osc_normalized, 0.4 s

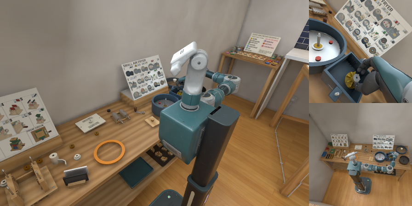R 466 -569 136, 1 0 -100, 96 28 1, 31, tips 15 23 124, 23 70 125, 6 70 125, -10 40 66, -21 39 60. Base. Camera -228 512 815, 57 -61 -55, -71 -70 5

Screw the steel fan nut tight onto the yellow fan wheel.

[-0.001, -0.002, -0.012, 0.001, 0.001, 0.422, 0.35, 0.000, 0.000, 0.000, 0.000, 0.000, 0.000, 0.000, 0.000, 0.000, 0.000, 0.000, 0.000, 0.000, 0.000, 0.000, 0.000, 0.000, 0.000]
